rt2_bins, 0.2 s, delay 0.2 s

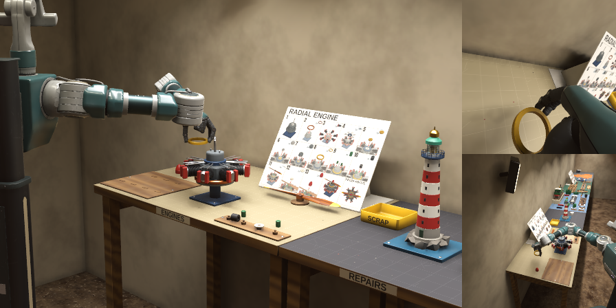R 527 -403 941, 0 -1 -100, 33 -94 1, 68, tips 15 5 125, 24 88 126, 6 88 125, -10 42 56, -22 42 51. Base. Camera -1795 -1160 1433, 94 26 -22, 26 -96 0

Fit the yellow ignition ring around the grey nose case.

0 95 110 148 129 129 134 113 128 128 128 128 128 128 128 128 128 128 128 128 128 128 128 128 128 128
